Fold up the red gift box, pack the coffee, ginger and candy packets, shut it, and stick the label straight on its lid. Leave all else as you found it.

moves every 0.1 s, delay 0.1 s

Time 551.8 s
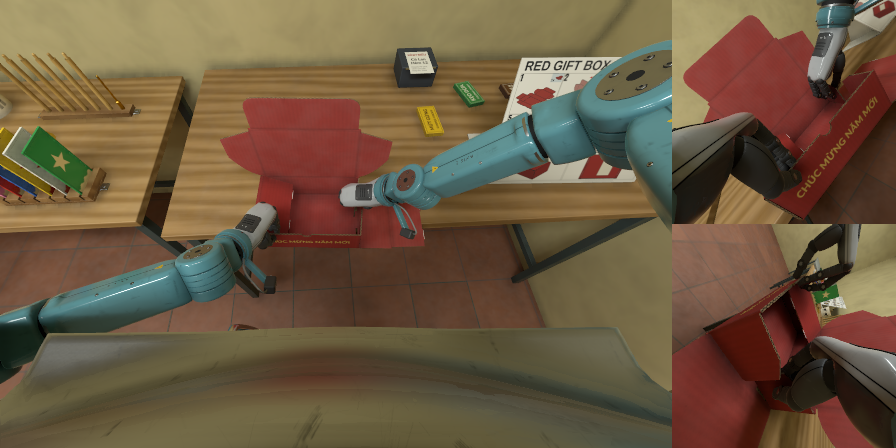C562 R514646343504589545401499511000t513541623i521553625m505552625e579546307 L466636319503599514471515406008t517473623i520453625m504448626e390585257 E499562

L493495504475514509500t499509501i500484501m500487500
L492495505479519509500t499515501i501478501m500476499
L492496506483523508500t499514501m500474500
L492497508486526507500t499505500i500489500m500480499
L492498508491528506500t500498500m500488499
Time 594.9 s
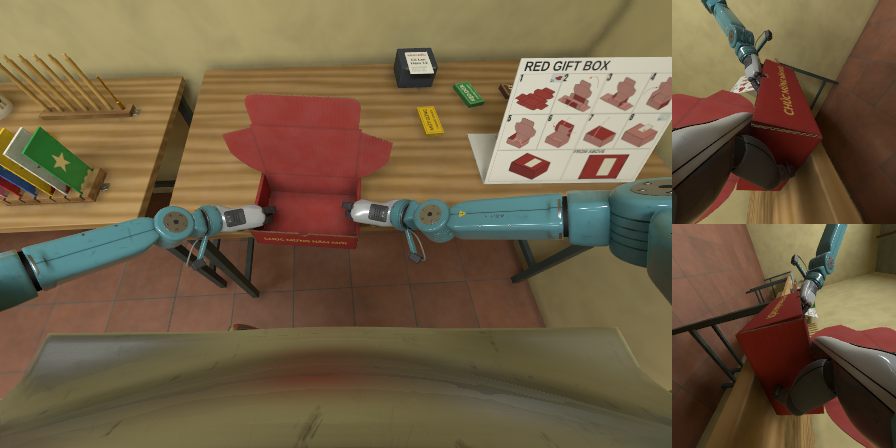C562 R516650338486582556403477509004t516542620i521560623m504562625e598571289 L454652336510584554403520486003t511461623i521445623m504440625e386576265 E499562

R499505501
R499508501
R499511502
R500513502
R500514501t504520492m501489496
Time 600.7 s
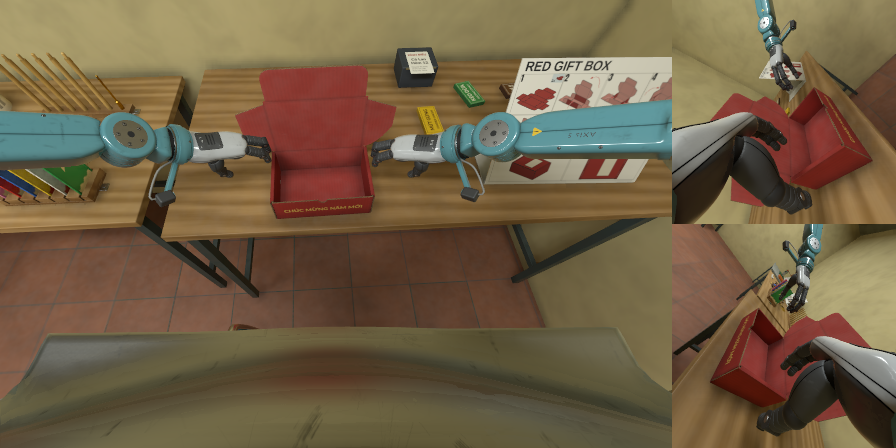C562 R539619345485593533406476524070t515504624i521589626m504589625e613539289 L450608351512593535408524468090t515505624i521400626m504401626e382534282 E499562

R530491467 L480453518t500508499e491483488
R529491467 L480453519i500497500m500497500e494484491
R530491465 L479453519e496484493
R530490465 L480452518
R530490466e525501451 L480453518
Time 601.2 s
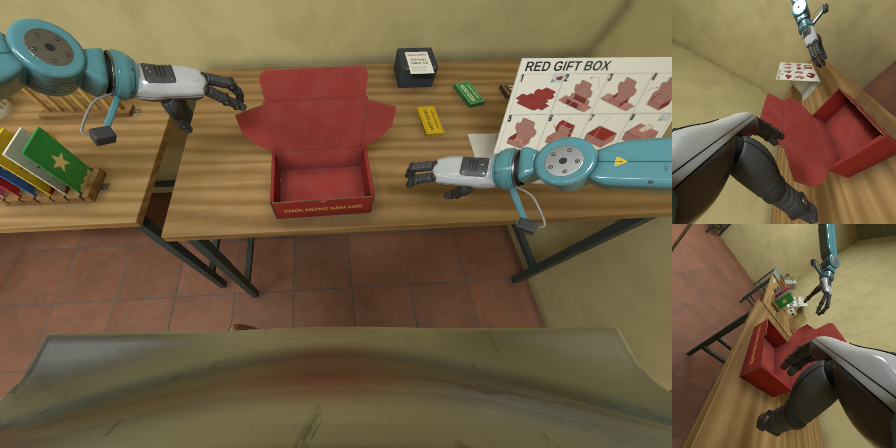C562 R554614327485593533406476524070t515504624i521589626m504589625e628534270 L440584360512593534408524468096t515510623i521397625m504396625e379526278 E499562

R530490467e523508444 L480453518
R531491466e518509442 L480453518
R531491466 L480453518
R530491466 L480452519
R528491469 L481456518e511484509
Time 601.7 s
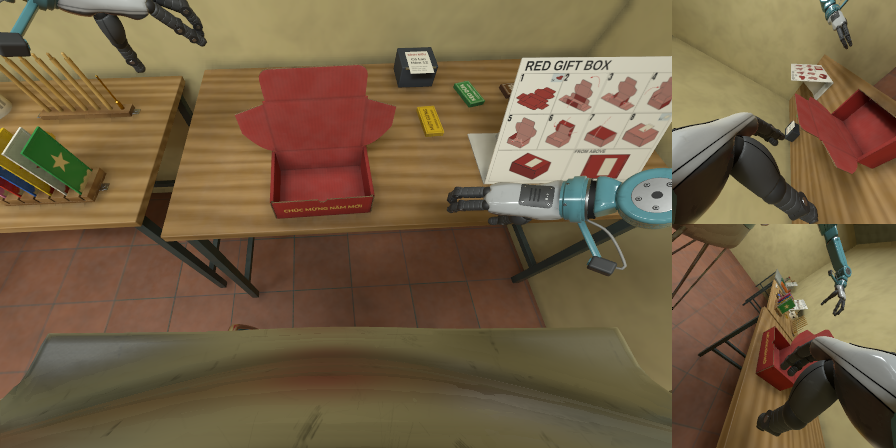C562 R569609310485593533406476524070t515504624i521589626m504589625e636537240 L430561369512593534408524468096t515510623i521397625m504396626e381519279 E499562

R518495480 L488472511
hold
L499500501
hold
hold
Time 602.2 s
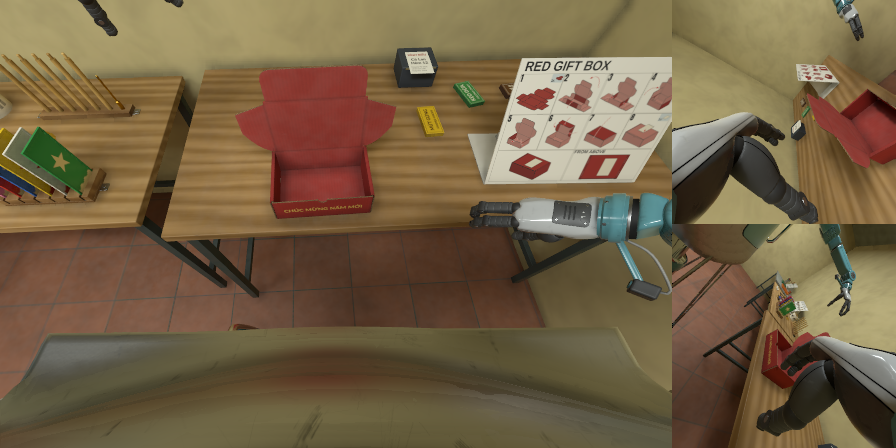C562 R573608305485593533406476524070t515504624i521589626m504589625e637537232 L427554371512593534408524468096t515510623i521397625m504396626e384516281 E499562

hold
hold
R501500500
hold
hold
hold
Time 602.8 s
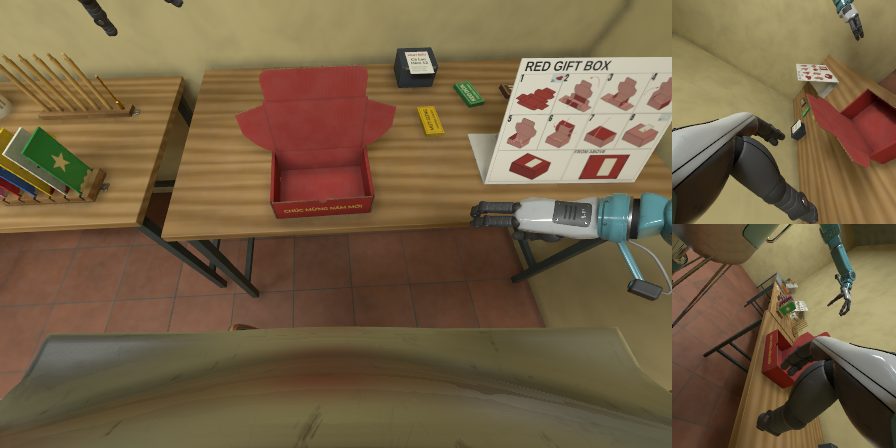C562 R573608305485593533406476524070t515504624i521589626m504589625e636537232 L427554371512593534408524468096t515510623i521397625m504396626e383516281 E499562

hold
B502499498
B506496492
R500500501 B513491482
B520486472
B527481463
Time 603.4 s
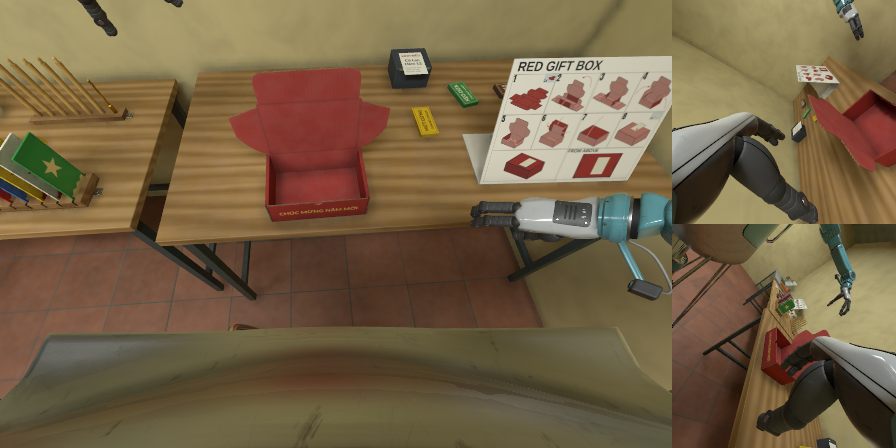C562 R574608305485593533406477524070t515504624i521589626m504589625e637537232 L427554371512593535408524468096t515510623i521397625m504396626e384516281 E499562

B533477455
B538473448
B542469441
B546466434
B550463429
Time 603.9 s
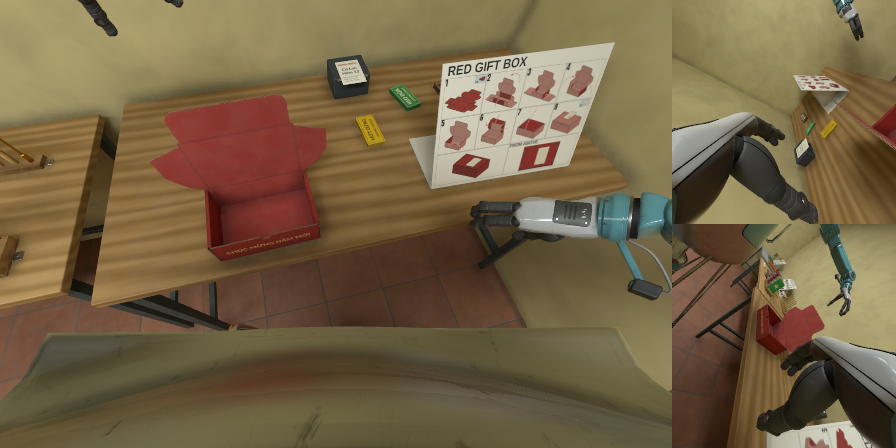C562 R574608305485593533406477524070t515504624i521589626m504589625e639537231 L427554371512593534408524468096t515510623i521397625m504396626e387516287 E499562

B552460426
B554459423
B555458421
B555458421
B555458422
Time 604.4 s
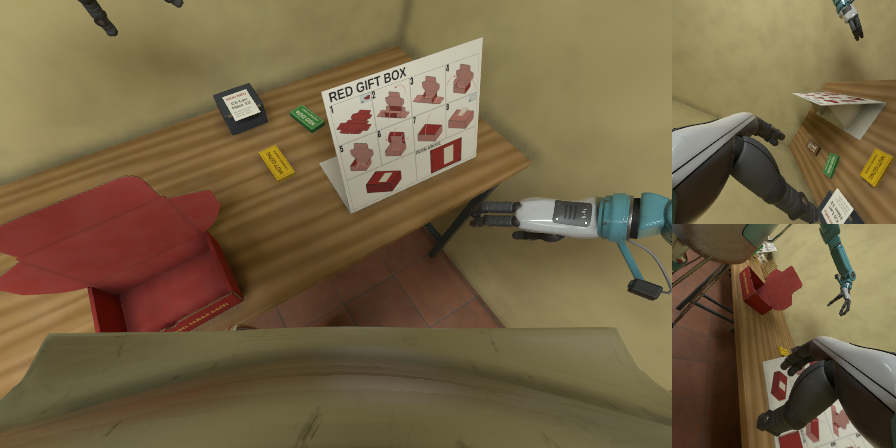C562 R573608305485593533406477524070t515504624i521589626m504589625e639537230 L427554371512593534408524468096t515510623i521397625m504396626e388516287 E499562

B554459423
B552461426
B549463430
B545466436
B541469442
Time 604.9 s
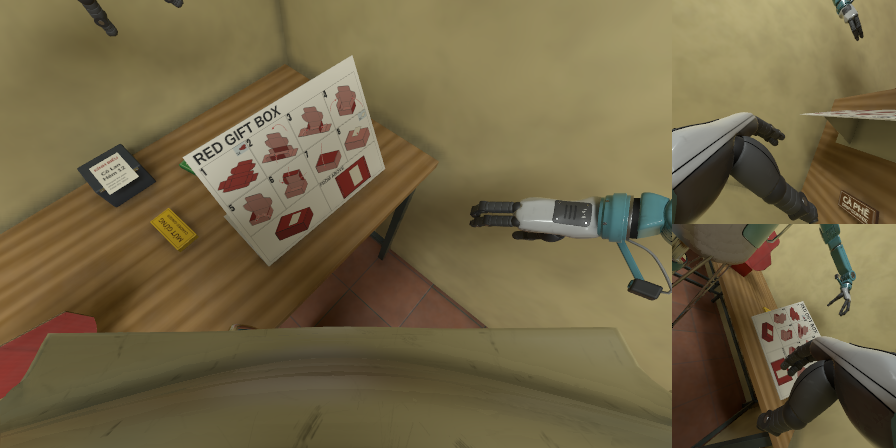C562 R573608305485593533406476524070t515504624i521589626m504589625e636537231 L427554371512593534408524468096t515510623i521397625m504396626e383516280 E499562

B537473449
B531478456
B525483464
B519487473
B513492483
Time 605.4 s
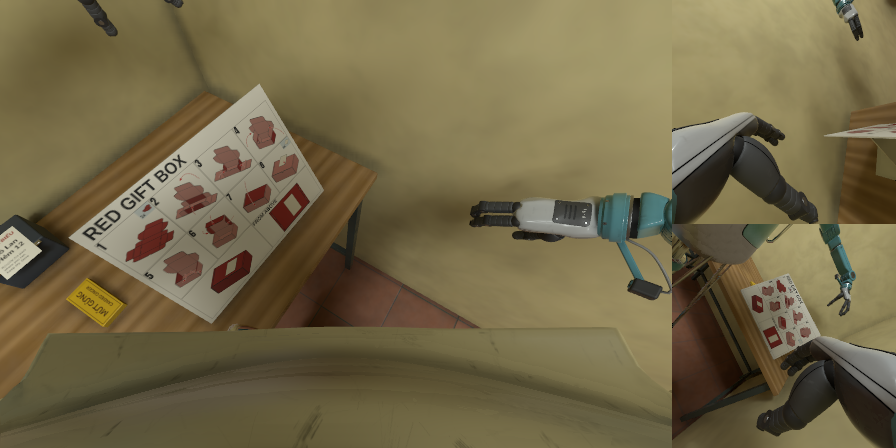C562 R573608305485593533406476524070t515504624i521589626m504589625e636537231 L427554371512593534408524468096t515510623i521397625m504396626e383516281 E499562

B506496493
hold
hold
hold
hold
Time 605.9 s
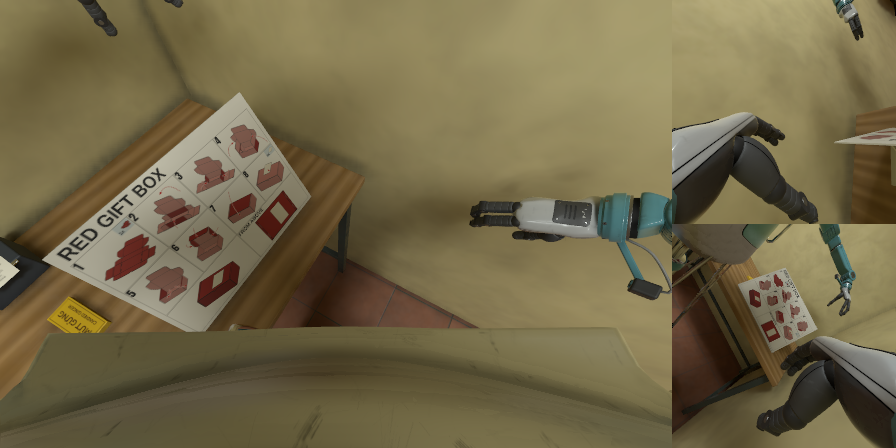C562 R573608305485593533406476524070t515504624i521589626m504589625e637537232 L427554371512593534408524468096t515510623i521397625m504396626e383516281 E499562

hold
R500504500e500500503 L500504500e497517502
R500511500e501503506 L501512500e495541505
R500520500e501507509 L499522501e495554506
R500523500e500509509 L498524502e497550506
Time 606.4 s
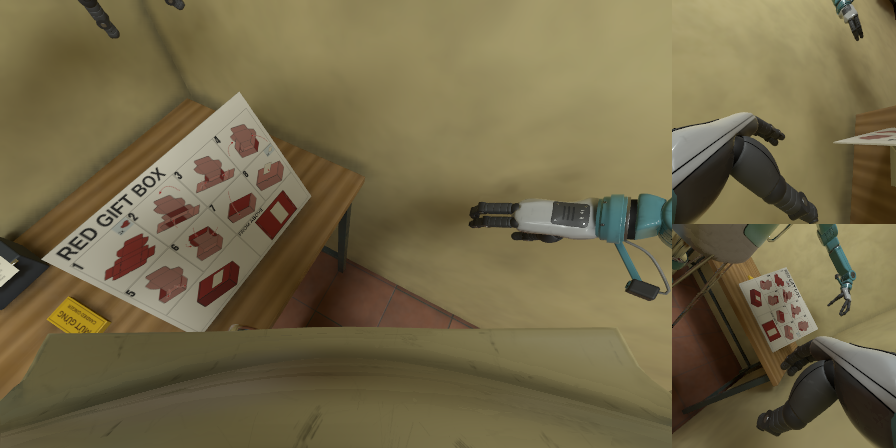C562 R573610305485593533406477524070t515504624i521589626m504589625e637535233 L427557371512593534408524468096t515510623i521397625m504396626e382527281 E499562

R500520500e500510507 L500519501500500500500e499541505
R500520500e500513506 L501518500e500540506
R500521500e500514506 L501521500e501544507
R500521500e500513506 L500521500e502547507
R500515500e499509504 L500515499e504544508
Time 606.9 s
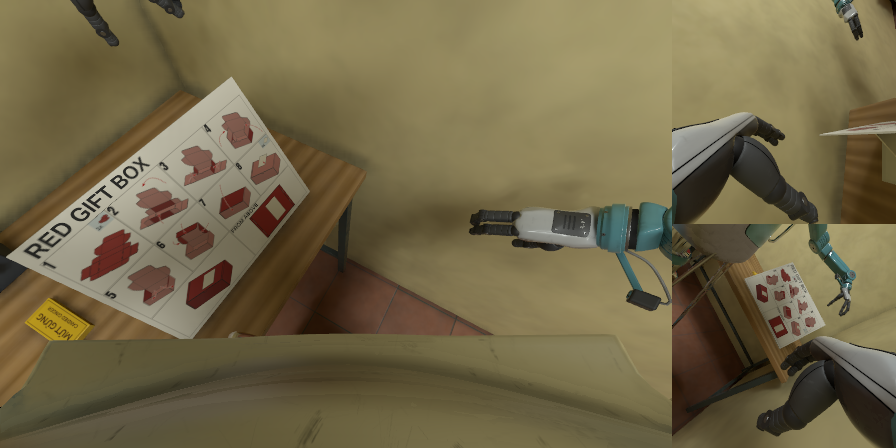C562 R573610301485593533406477524070t515504624i521589626m504589625e637531233 L427556368512593534408523468096t515510623i521397625m504396626e382540281 E499562

R500507500e499502504 L499505499e506532508
Re500497503 Le505515505
hold
hold
hold
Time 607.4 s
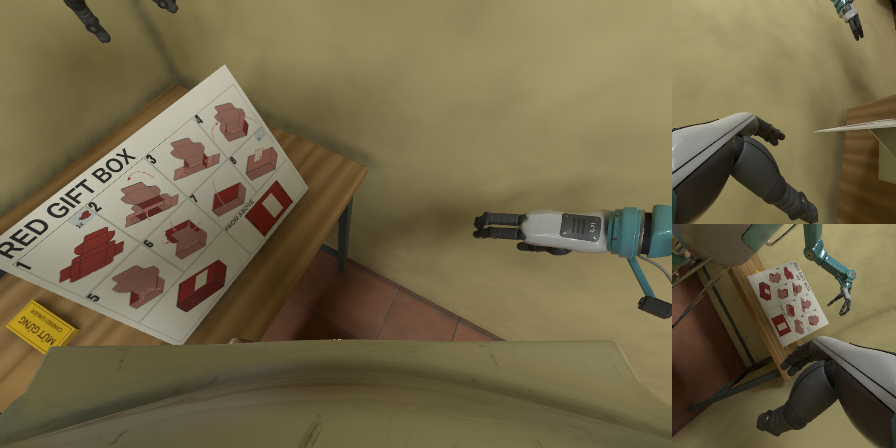C562 R573608300485593533406476524070t515504624i521589626m504589625e636527233 L427554366512593534408524468096t515510623i521397625m504396626e384543282 E499562

hold
E506497
E527488
E558473
E592457
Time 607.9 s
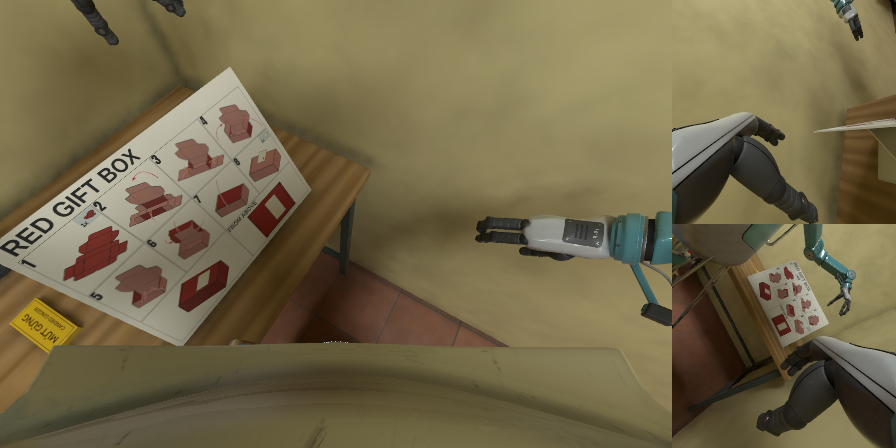C560 R577608295487593534407476529070t515504624i521589626m504589625e636527224 L435554369514593533407524473096t515510623i521397625m504396626e387544288 E503561

E618445
E631439
E628440
E611448
E580462
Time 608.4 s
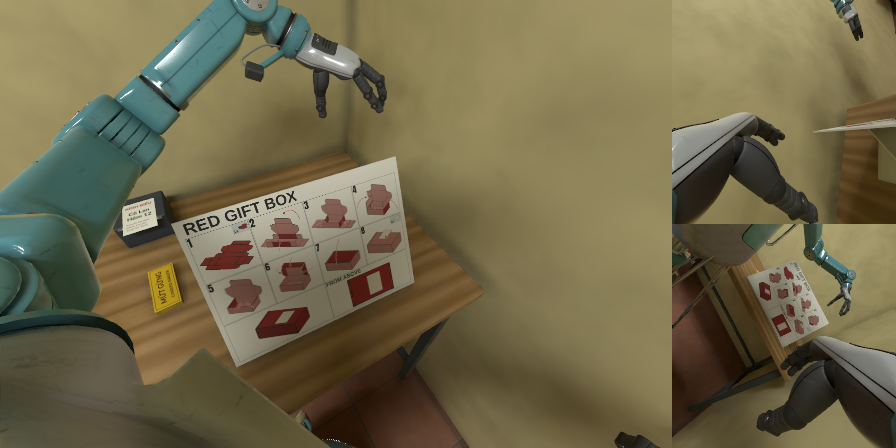C542 R599615227511593534447476581070t515504624i521589626m504589625e600533136 L536561375532593517411524539096t515510623i521397625m504396626e448550343 E543542

hold
hold
hold
hold
hold
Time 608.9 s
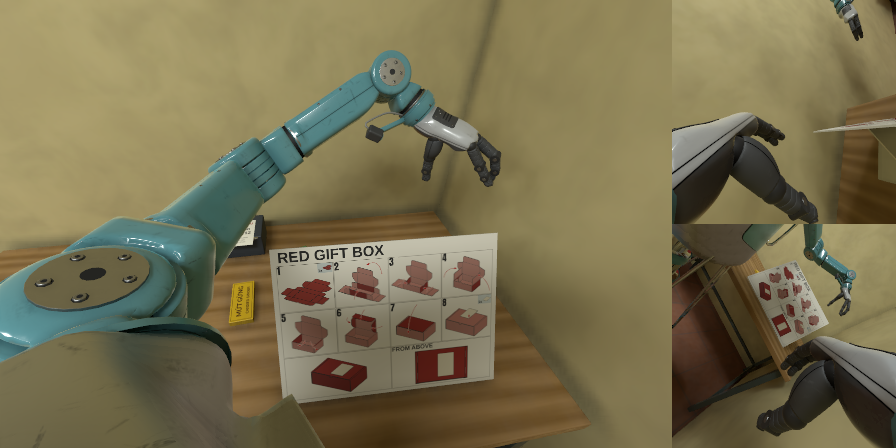C537 R598616211516593532460476589070t515504624i521589626m504589625e584535121 L559562367534593512418524552096t515510623i521397625m504396626e466552349 E551538

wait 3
Le494491501
Le491484502
Le491482502
Le492483501
Le493481501
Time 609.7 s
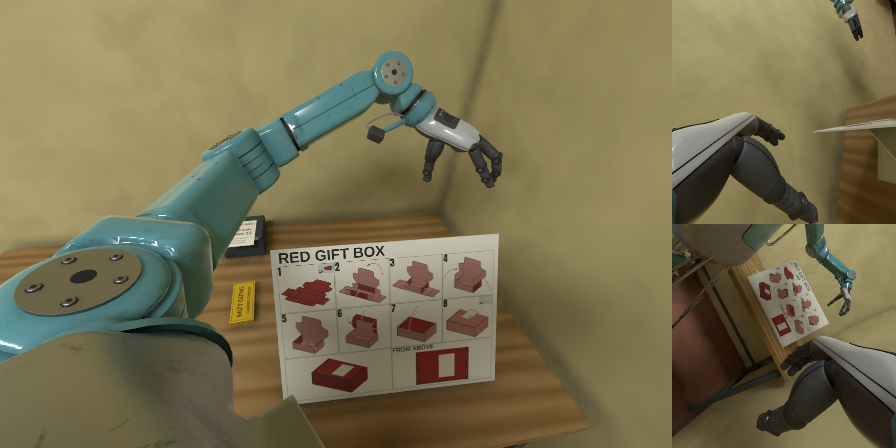C537 R598616211516593532460476589070t515504624i521589626m504589625e584535121 L559562367534593512418523552096t515510623i521397625m504396626e463545350 E551538

Le493482500
Le495483500
Le495484499
Le496485499
Le496483498
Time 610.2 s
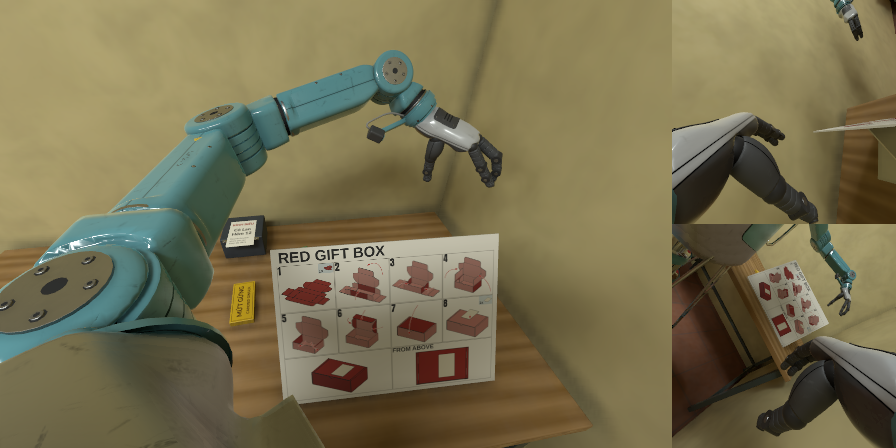C537 R598616211516593532460476589070t515504624i521589626m504589625e584535121 L559562367534593512418524552096t515510623i521397625m504396626e460536350 E551538

hold
hold
Le500498500
R500500500
hold
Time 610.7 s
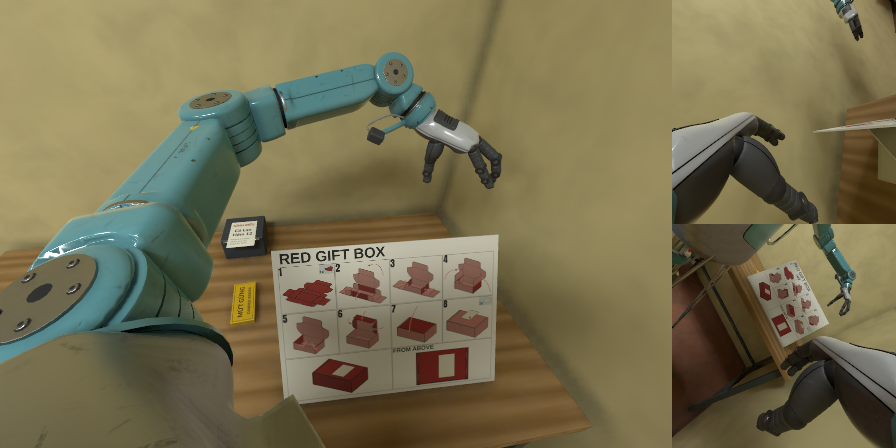C537 R598616211516593532460476589070t515504624i521589626m504589625e584535121 L559563367534593512418524552096t515510623i521397625m504396626e460532349 E551538

hold
L492513507497486500500
L485528515495471500500
L481535519493464500500
L481534518493465500500e474500496
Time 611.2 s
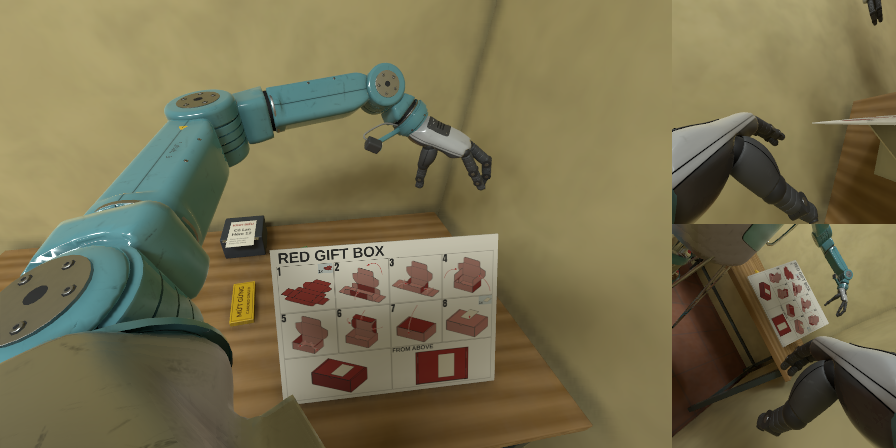C537 R598616211516593532460476589070t515504624i521589626m504589625e584535121 L555570371530594516407525528096t515510623i521397625m504396626e450534348 E551538

L483533518493466500500
L483532517493466500500
L483533518493465500500
L482534519494465500500
L482533520494464499500
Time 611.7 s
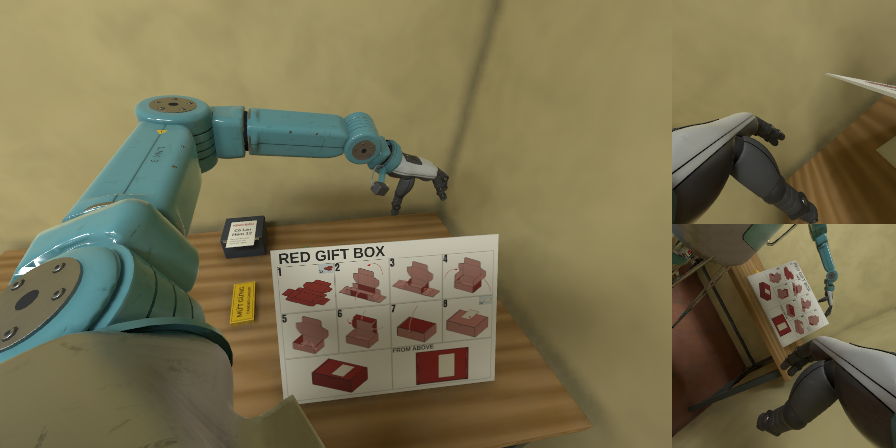C537 R598616211516593532460476589070t515504624i521589626m504589625e584535121 L545588381518596519409524465096t515510623i521397625m504396626e444536347 E551538

L482533520494464499500
L483533520493464500500
L483534520493464500500e518507504
L483534520494464500500
L482533521494464500500
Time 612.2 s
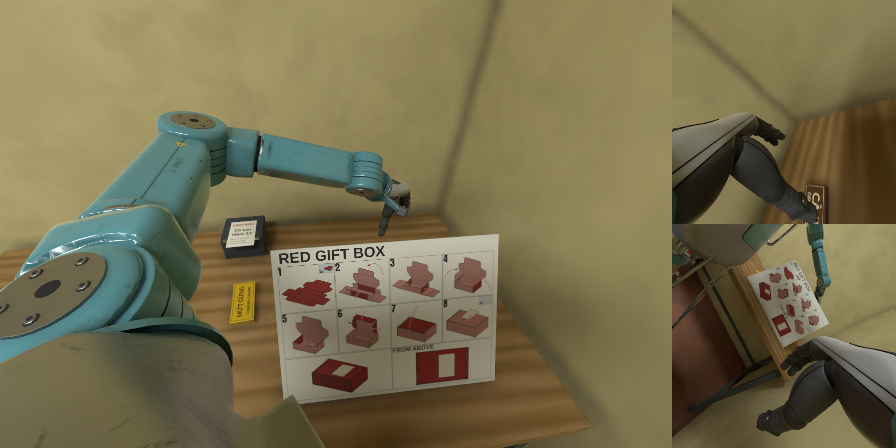C537 R597616211516593532460476589070t515504624i521589626m504589625e584535121 L534607392507599515455516412096t515510623i521397625m504396626e451541349 E551538

L481534521493464500500
L481534520493465501500
L482534520493465501500
L483532519494466500500e533514499
L489522512496477500500
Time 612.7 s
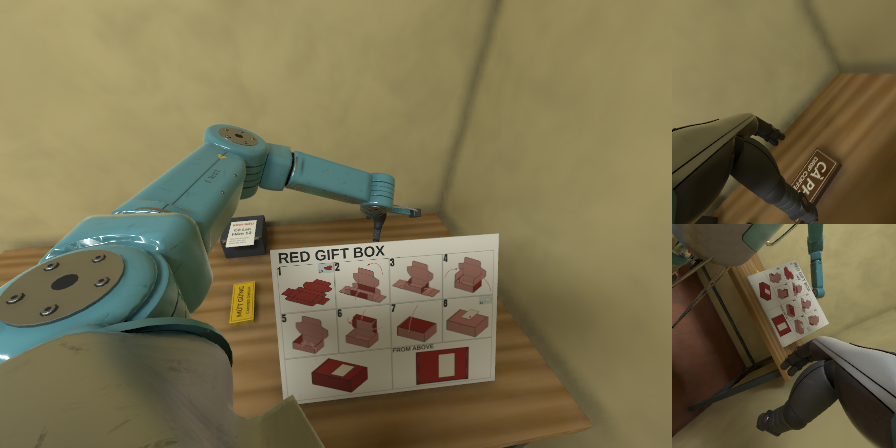C537 R598616211516593532460477589070t515504624i521589626m504589625e584535120 L524625402500600504516504401096t515510623i521397625m504396626e466548349 E551538

hold
L499501500
hold
hold
hold
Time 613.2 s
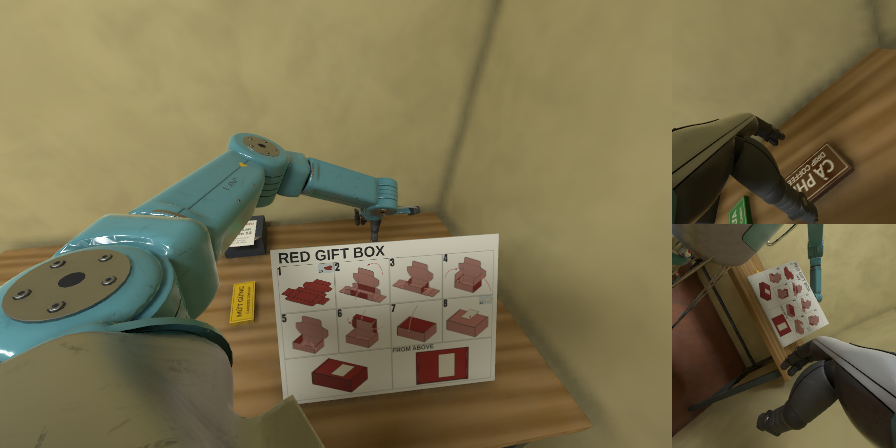C537 R598616211516593532460476589070t515504624i521589626m504589625e584535121 L523627403500600502524502403096t515510623i521397625m504396626e468549349 E551538

L499521500t500494501i500501500m500502500
L498541499t500489501i500507500m500507500
L498545499t500485501i500510500m500511500
L499534500500499500500t500488500m500511500
L500518500t500489500i500509499m500512500
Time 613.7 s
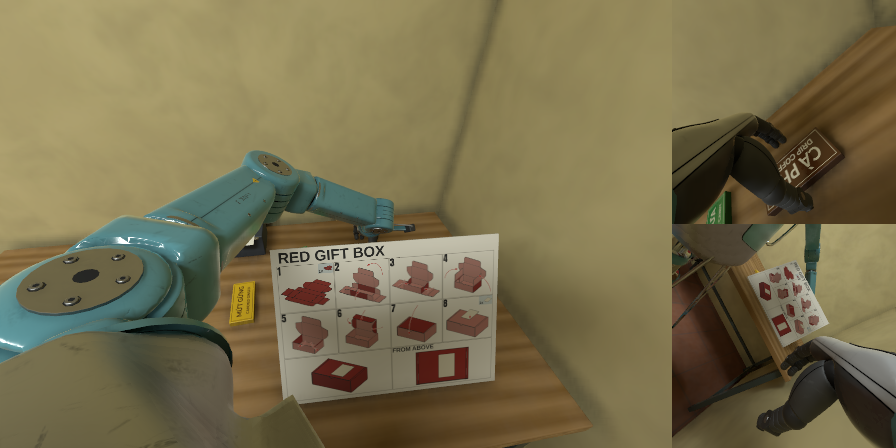C537 R598616211516593532460476589070t515504624i521589626m504589625e584535120 L522643403500600502524502403074t515496625i521407626m504406625e473558347 E551538

L500506500t500488500i500511500m500512500
Lt501486500i500512500m500512500
Li500512500m500512500
Lt501489500i500511500m500511500
Lt501491499i500504499m500502499
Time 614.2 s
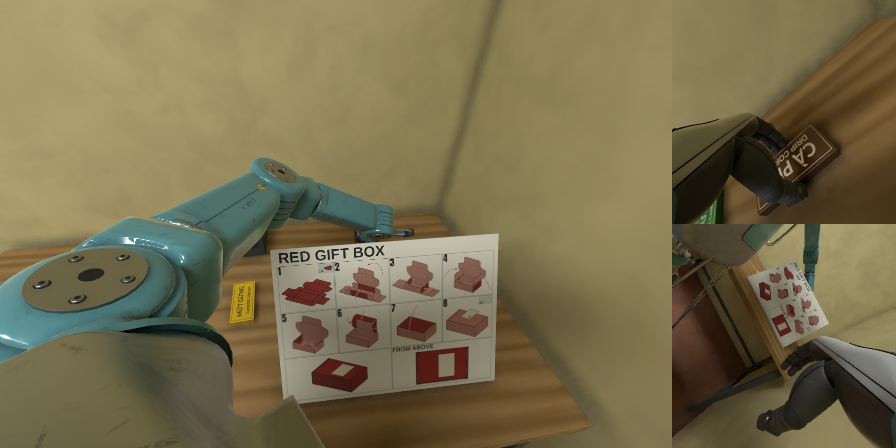C537 R598616211516593532460476589070t515504624i521589626m504589625e584535121 L523644403500600502525502403053t515489625i521421626m504421626e473559347 E551538

Lt501479497i499510498m500503498
Lt502469494i499515497m500506497
hold
Lt503469493i500519497m500511498
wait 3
L499501501
L499500501
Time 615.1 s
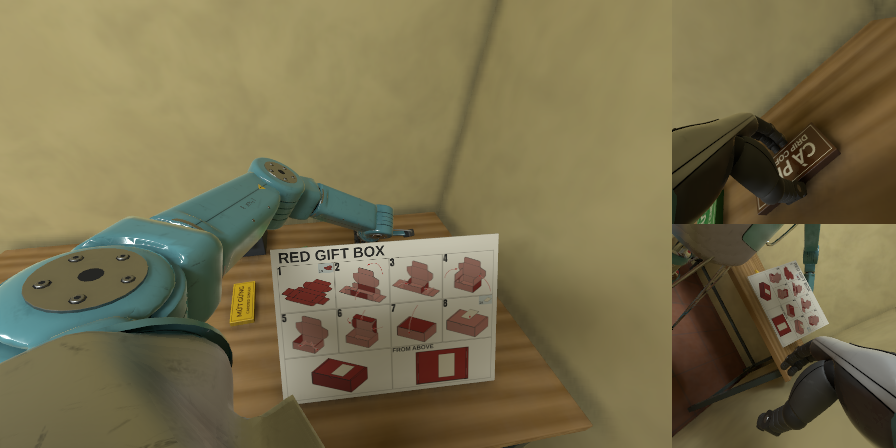C537 R598616211516593532460476589070t515504624i521589626m504589625e584535121 L523644403500600502525502403051t515487624i521421625m504420625e473559347 E551538

L499497501
L500489500
L500479500e492485503
L500467500e490479505
L499463500
L500474500
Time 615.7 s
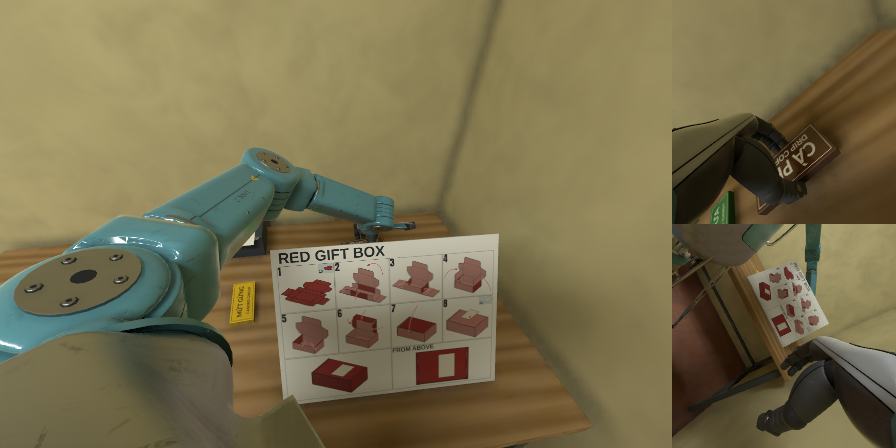C537 R598616211516593532460476589070t515504624i521589626m504589625e584535121 L522632403500600503525503403051t515487624i521421625m504420625e469552349 E551538

hold
hold
hold
L496481488500507500500
L492463476500513500500
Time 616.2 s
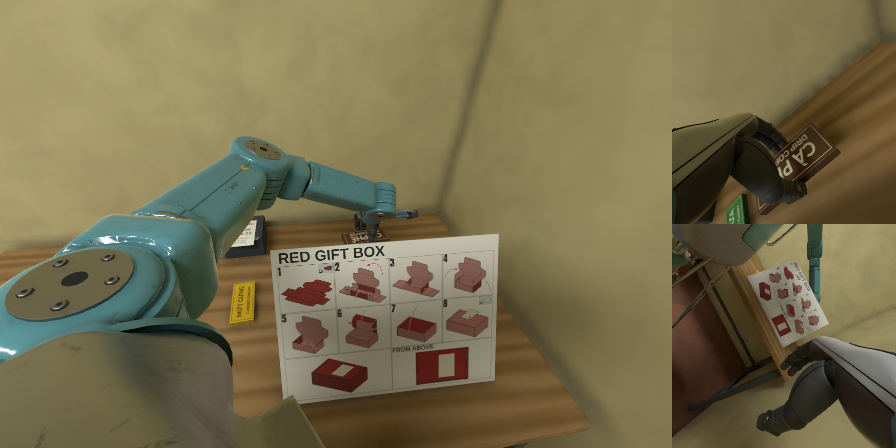C537 R598616211516593532460476589070t515504624i521589626m504589625e584535120 L522629402500600502524502403051t515487624i521421625m504420625e465549349 E551538

L489453470500515500500
L490454470500516500500
L491454470500516500500
L490454470499516500500e462485492
L489454470499516501500e467486491
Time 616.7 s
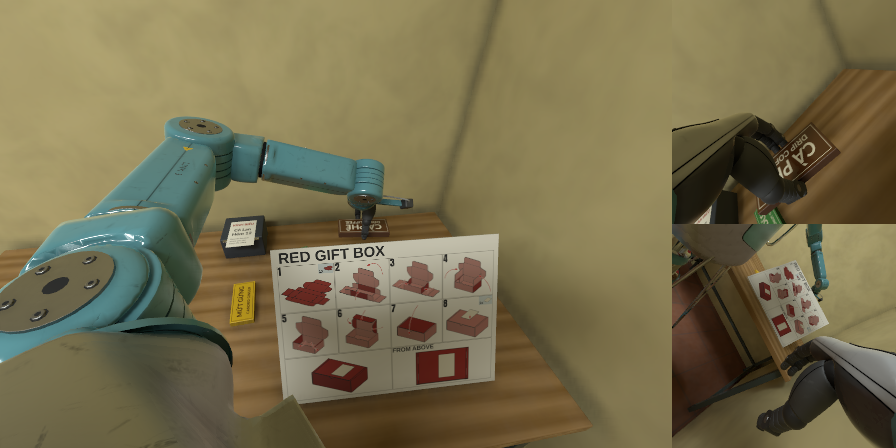C537 R598616211516593532460476589070t515504624i521589626m504589625e584535120 L517605387501600503496503400051t515487624i521421625m504420625e443540347 E551538

L490454470499516501500
L490454470499516500500
L490454470499516500500
L490453470500516500500
L490453470500516501500t501470494
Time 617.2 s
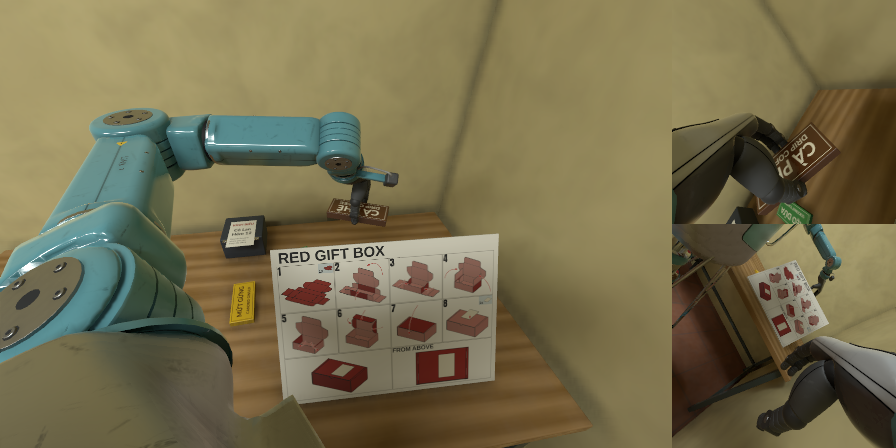C537 R598616211516593532460476589070t515504624i521589626m504589625e584535121 L512581372502600503468503405051t515487624i521421625m504420625e429537342 E551538

L490454470499516501500
L490457472499515501500
L493473482499509500500
L498489493
hold
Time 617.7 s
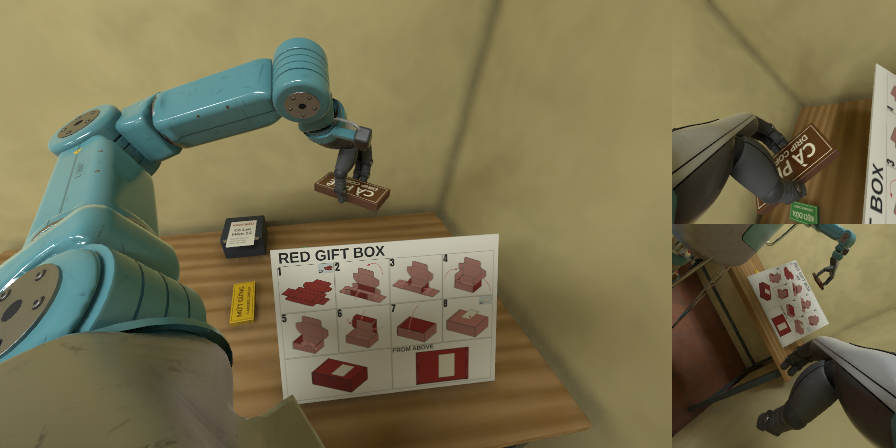C537 R598616211516593532460476589070t515504624i521589626m504589625e584535121 L508563360502600502448503415051t514487624i521421625m504420625e424537339 E551538

hold
hold
hold
B499500501
B494501507
B486502517
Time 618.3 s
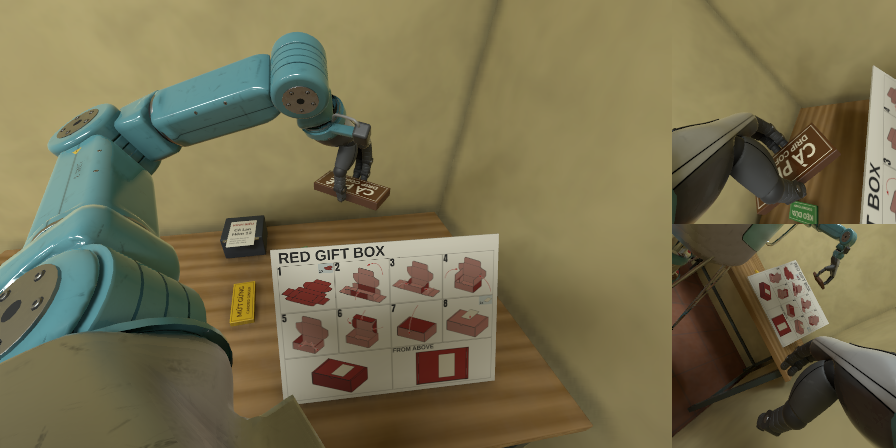C537 R597616211516593532460476589070t515504624i521589626m504589625e584535120 L508562360502600502448502415051t514487624i521421625m504420625e423537339 E551538

Lt503470494 B475504529
B465505541
B457505552
B450506560
B443506567
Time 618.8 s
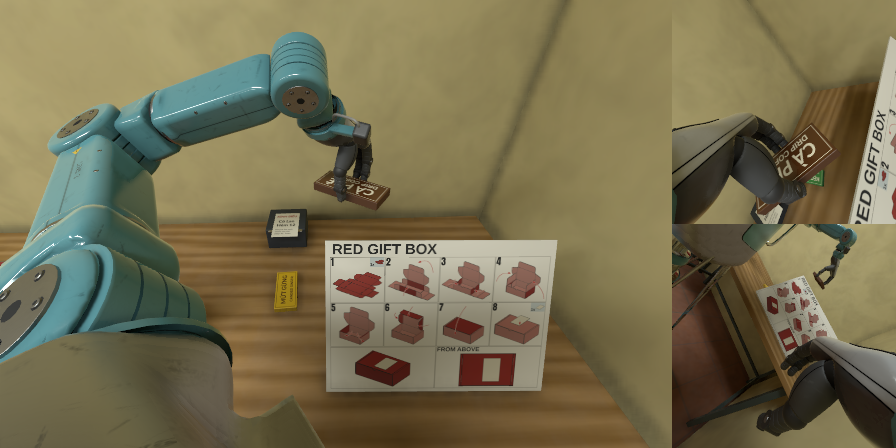C537 R598616211516593532460477589070t515504624i521589626m504589625e584535121 L508562360502600502448502415051t514487624i521421625m504420625e418537336 E551538

B439506572
B437506575
B436506576
B437506575
B440506572
